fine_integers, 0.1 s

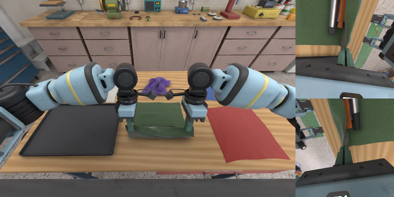R 378 -158 949, -33 0 -94, 94 -1 -33, 3. L 379 66 947, -34 -1 -94, -94 1 34, 3. Base. Head 0 49. Camera 168 0 1359, 66 0 -75, 0 -100 0
37840,-15794,94852,-20484,-20330,3531,279,37945,6573,94660,20203,-20422,-3449,297,0,0,0,-12,8491

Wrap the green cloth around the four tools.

39408,-15796,94526,-20122,-19974,4104,560,39513,6570,94333,19847,-20059,-4017,502,7,10,0,-5,8487
